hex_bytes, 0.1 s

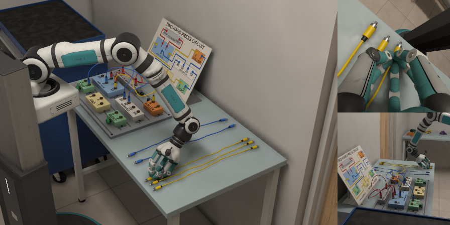R -54 1330 1545, -56 71 -42, -40 22 89, 6, tips 0 -12 147, 10 -4 146, 8 8 146, -4 9 145, -9 -5 145. Base. Camera 1346, 0 55 83, 100 0 0

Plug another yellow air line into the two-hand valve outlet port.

8327EB7D1800800800FFF8007C082485D7E083D83A8528337C185183779D7E2835800800800
